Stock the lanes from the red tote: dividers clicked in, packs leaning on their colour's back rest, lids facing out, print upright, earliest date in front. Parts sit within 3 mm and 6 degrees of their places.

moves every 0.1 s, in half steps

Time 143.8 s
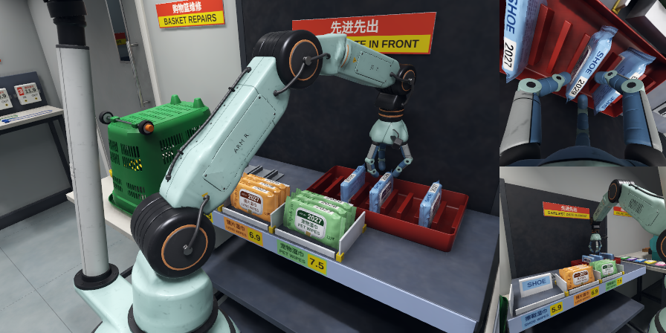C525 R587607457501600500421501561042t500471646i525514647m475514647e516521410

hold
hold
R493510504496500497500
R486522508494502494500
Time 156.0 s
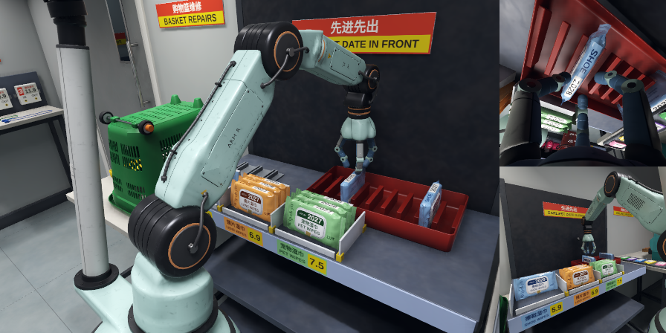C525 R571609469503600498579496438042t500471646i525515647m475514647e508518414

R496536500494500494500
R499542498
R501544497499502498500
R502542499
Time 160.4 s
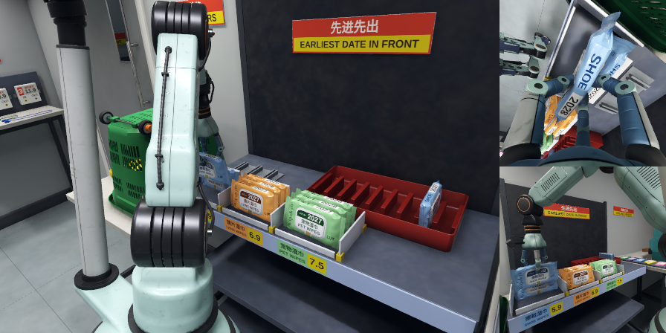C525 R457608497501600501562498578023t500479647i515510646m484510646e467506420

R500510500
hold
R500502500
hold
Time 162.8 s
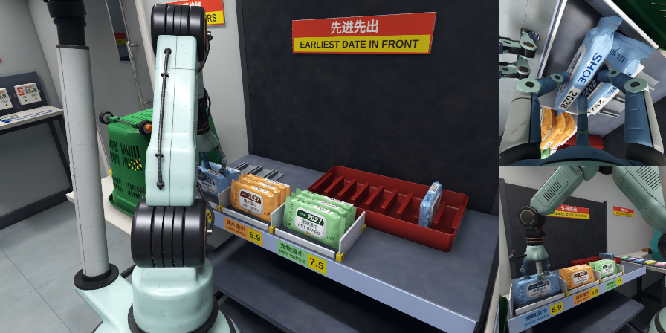C525 R458618498509599511562486577049t500469647i530517647m473515647e466507421

R506474506523498480500i497499500
R505480509524500482500
R508486511521500484500
R509492513512500489500
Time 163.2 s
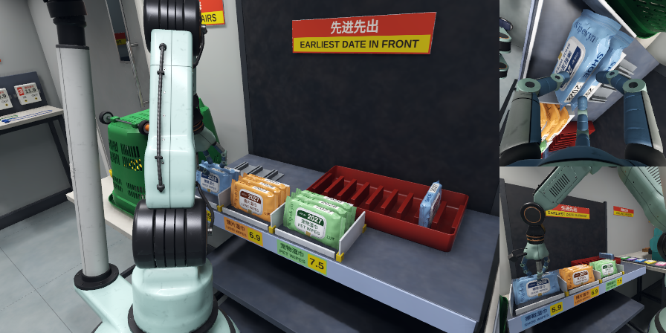C525 R460614500521594526558466574047t500469647i527516647m473515647e465503416

R510498515
R508500511
hold
R497500495
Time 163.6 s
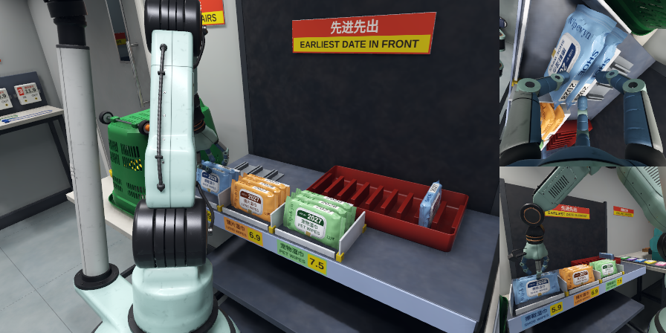C525 R461613502522594527558465573047t500469647i527516647m473515647e465504416

R492500490
R492500490
R493500492
hold
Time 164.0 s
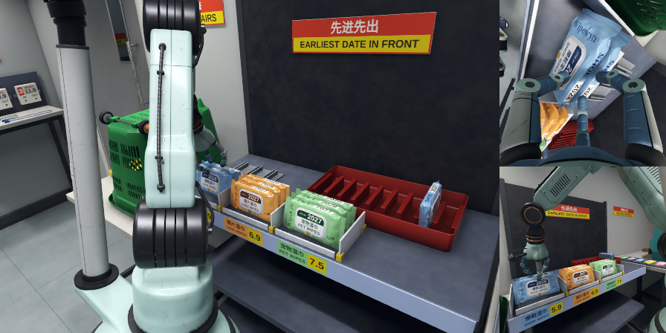C525 R459613500522594527558465573047t500469647i527516647m473515647e464503415

R499500498
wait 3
R500498500
R500484500
R502468499
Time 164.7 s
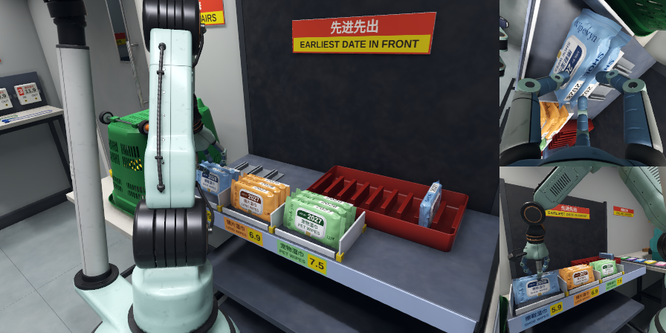C525 R460612500522594527558465574047t500469647i527516647m473515647e465502414

R511454496501496502500
R530450488498490501500t500502499i499499499m502500499
R560466476496482502500t500505498i494496498m506497498
R586486466495476503500t500501500i499499500m501500500
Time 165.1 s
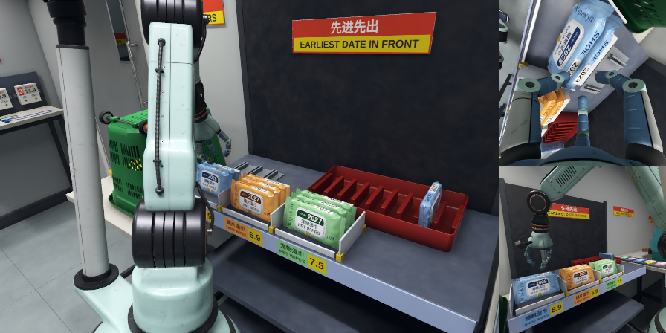C525 R466603497519594528553466578043t500470646i525515646m474515646e468499406

R605496458493470504500t500505499i494496498m506496498
R612498454493466504500t500509498i489493496m511493496
R612500454492466502500t500500501i501501501m499500501
R614500454491466500500
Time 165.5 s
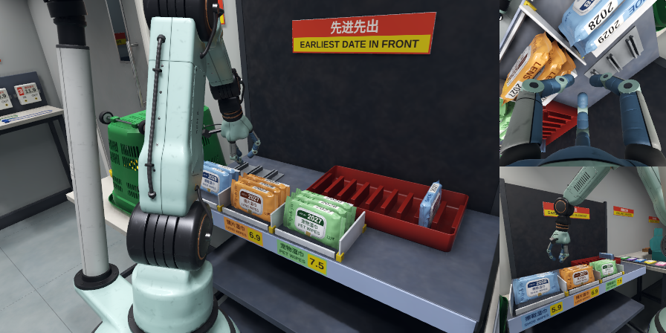C525 R490603487510596526534472590026t500477645i518510644m482510644e474496397

R613500456493466499500t500494502
R615500455493466499500i504502501
R613500456491466500500
R613500456491466500500m499501500
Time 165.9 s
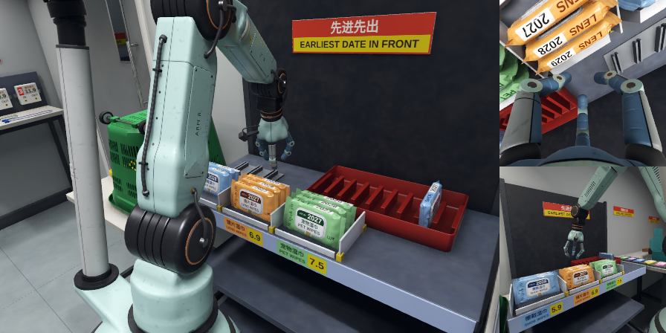C525 R515603477503597523511477597041t500471647i525514647m475514647e479496396

R615500455492464498500
R612500454492464498500
R610500455492466498500
R613502456491466496500
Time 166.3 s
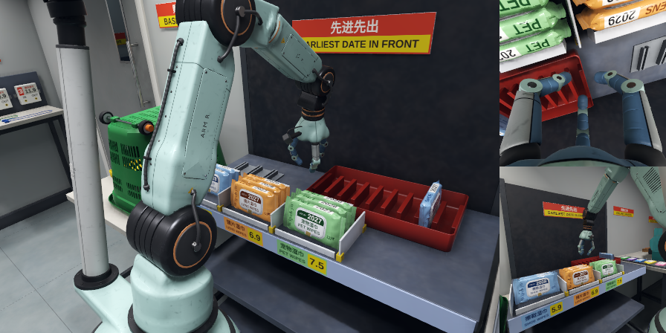C525 R539603467498599517485483597042t500471647i525514647m475515647e488500399

R613502456491466496500
R613500456491466496500
R613500456493466495500
R612500454493466495500
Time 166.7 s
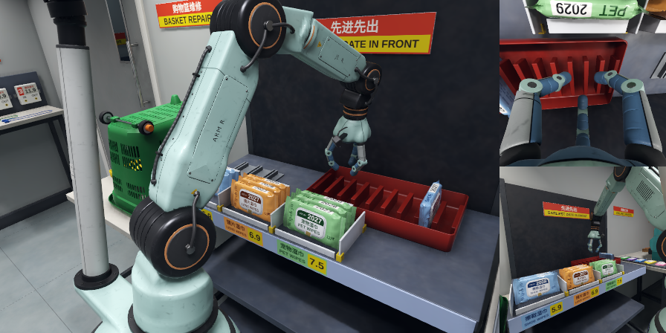C525 R564603456496599510460489591042t500471647i525514647m475515647e501507403

R612500454493466495500
R613502456493466495500
R613502456493468495500
R610500455494468494500
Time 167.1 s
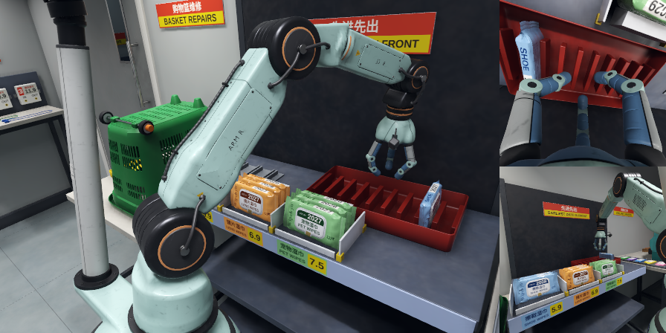C525 R585603447497600505441494581042t500471647i525514647m475515647e516518404

R607502457494468494500
R598504462496470493500
R573512471496478493500
R545518482497486495500
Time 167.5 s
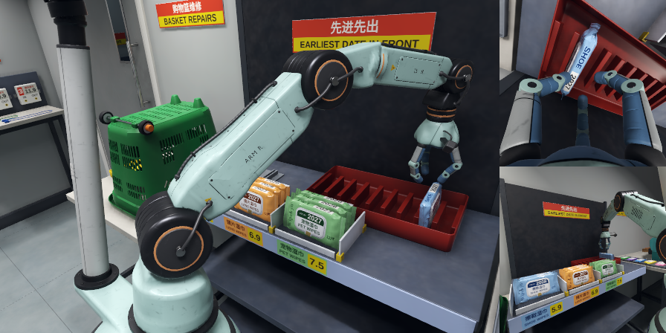C525 R609604437500600500423500564042t500471647i525514647m475515647e529531404

R521516493
R508514498
R500510500
R498506501500500500500
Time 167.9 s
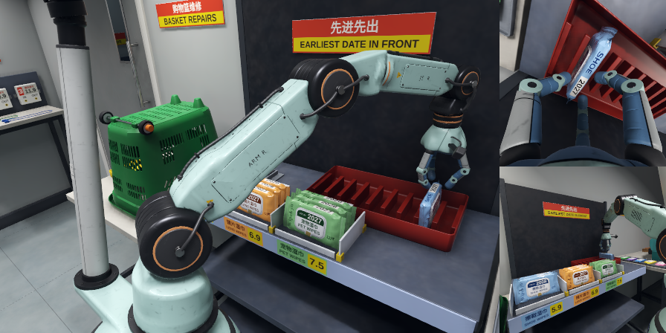C525 R612607436501600500421501562042t500471647i525514647m475515647e531534403

hold
hold
R493510504498500496500
R486522508494500494500
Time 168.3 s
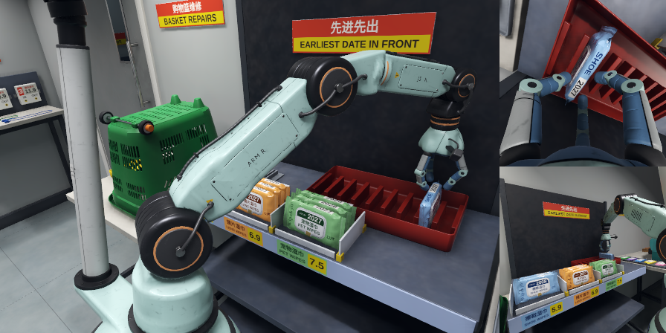C525 R611609437503600498421503562042t500471647i525514647m475515647e530533404

R488534507494500494500
R495542503
R499546498499500498500
R501544497
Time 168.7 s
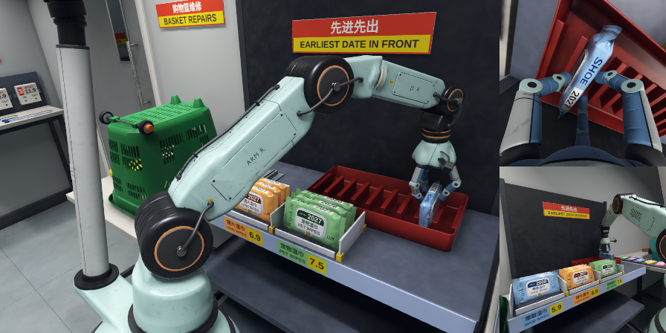C525 R610618437505600496421506562042t500471647i525514647m475515647e529533405

R502532499
R501520502t500504500i496498500m504498500
R500510500t500508498i491495497m509495497
R500504500t500504500i497498500m504498500
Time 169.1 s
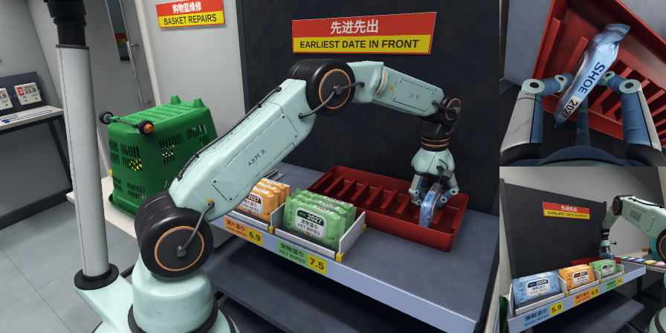C525 R610622437505600496421506562036t500474647i522513647m477513647e530534406

Rt500507498i491495497m509495497
Rt500511496i487493495m512493495
Rt500510496i489493495m510494495
Rt500506498i495496498m505497498
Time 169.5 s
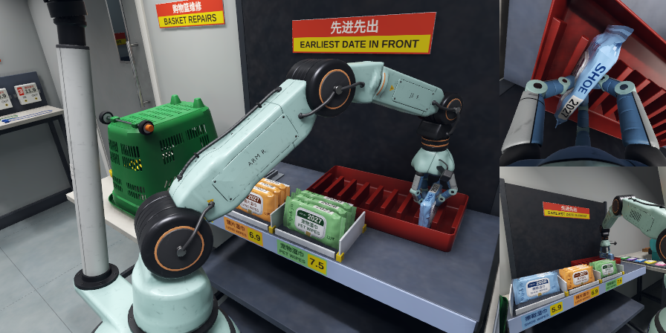C525 R610622437505600496421506562018t500481645i513508644m487509643e530534406

Rt500502500i500499500m500499500
R500498500t500500501i502500502m498500502
R500484500i502500501m498500501
R500464500t500501500i502500501m498500501
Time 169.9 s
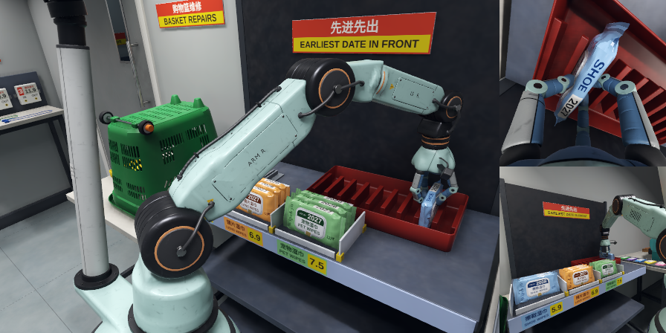C525 R610621437505600496421506562023t500479646i515510646m484510645e530534406

R499432498
R499404498
R500392500
R496396502i501499500m499499500
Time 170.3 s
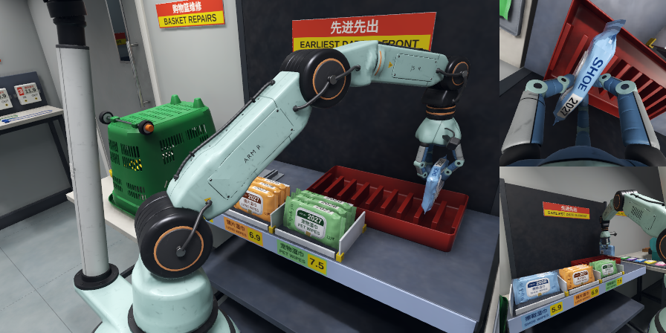C525 R610599437505600497422506562025t500478647i517511646m483511646e527529404

R477416508500506500500
R453438514500514500500
R421460527501522502500t500501500
R398482535501530502500
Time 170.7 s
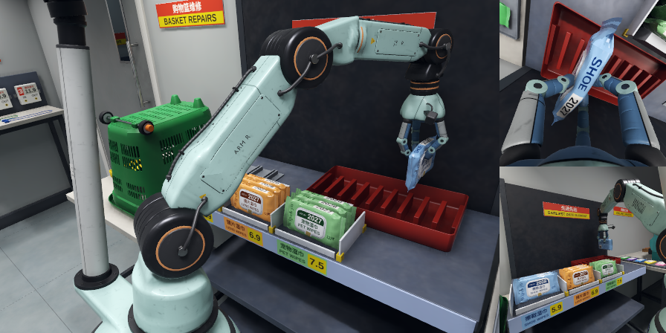C525 R600588441505600497428506569026t500478647i517511646m482511646e519520404

R387494539501532502500
R384498539501534502500
R386498538501534502500
R384500539501534502500
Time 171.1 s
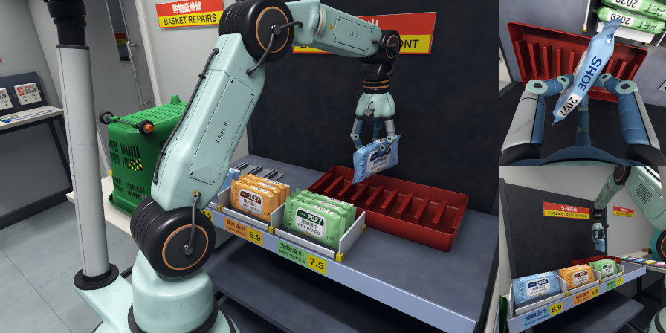C525 R572587450504600497450505587027t500477647i517511646m482511646e502508403

R385500540501534502500
R385500540502532504500
R384498539502532504500
R384498539501534502500
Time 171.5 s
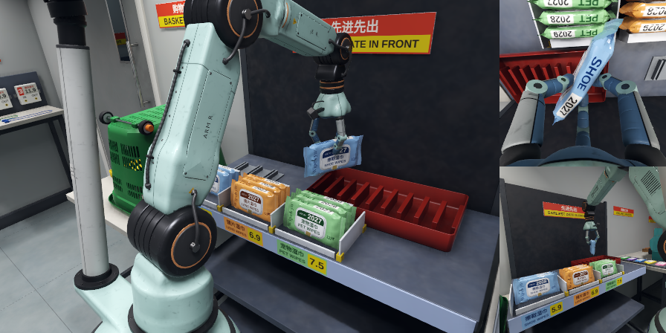C525 R547587459503600497473504596027t500477647i517511646m482511646e489501400

R387500539501534502500
R385500540502534504500
R385500540501534502500
R385500540501534502500
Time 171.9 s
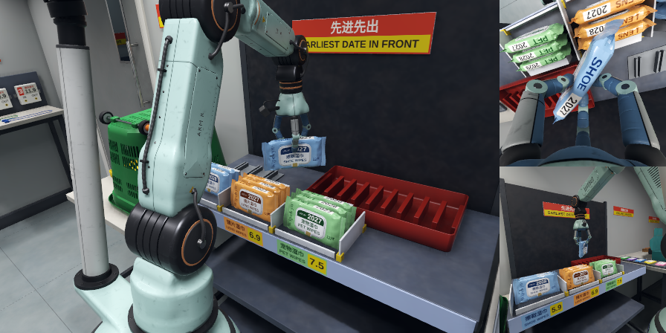C525 R522587468502600497498503600027t500477647i517511646m482511646e481497398

R385500540504534503500
R385498540504534503500
R384498539501534502500
R383500541501534502500
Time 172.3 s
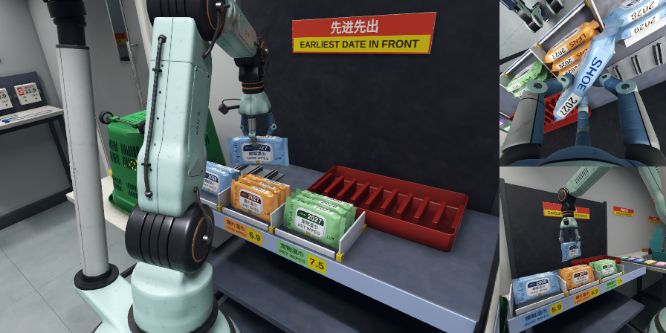C525 R496587477502600499524501597027t500477647i517511646m482511646e476496397

R386500542501534502500
R386500542503534501500
R385500540503532501500
R385504540501532502500
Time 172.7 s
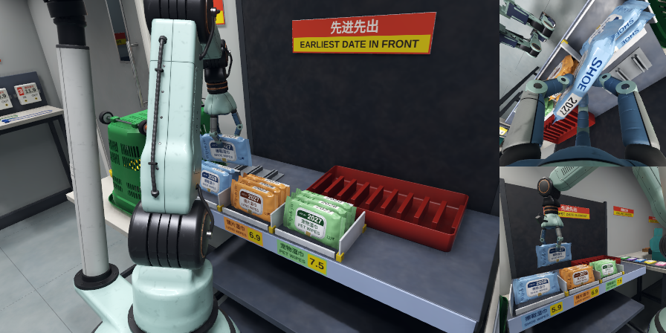C525 R471587486502600500547499588027t500477647i517511646m482511646e472497402

R393518538501532502500
R407536535501528502500
R437560523502518504500
R468576513501510502500
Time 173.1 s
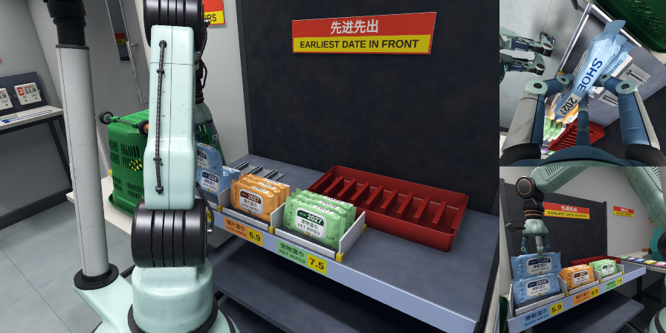C525 R454597492501600500562499579027t500477647i517511646m482511646e467501411

R489572506
R499556503
R501536502
R500520500
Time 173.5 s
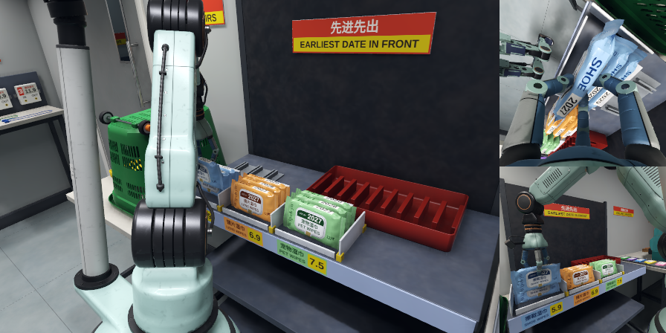C525 R453608492501600500562499578027t500477647i517511646m482511646e466504417

R500510500
hold
R502502499
hold
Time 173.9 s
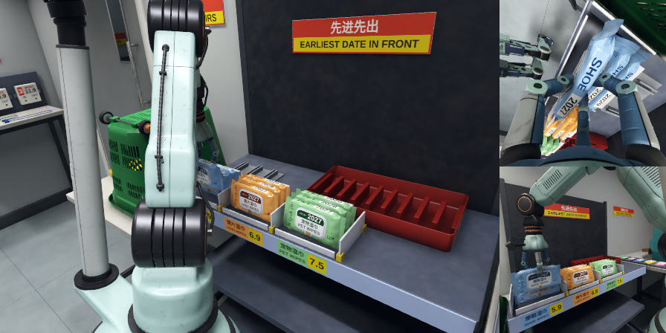C525 R453609492501600500562499578027t500477647i517511646m482511646e466504417

hold
hold
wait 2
R498512501499500503500
R497526499496502505500
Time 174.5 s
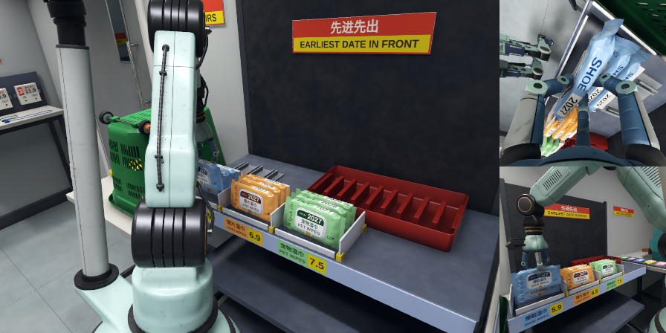C525 R453610492500600500562500578027t500477647i517511646m482511646e466504418

R497542499490504508500
R498550501490502508500
R502542504493502504500
R505526504
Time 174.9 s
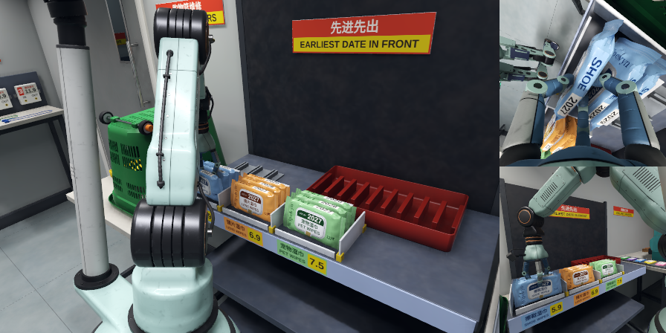C525 R453619492496600494563507577027t500477647i517511646m482511646e466509424

R504514503
R500510500i501500500
R499504498t500500499i503501500m498501500
R499500498t500495500i507503501m494503501
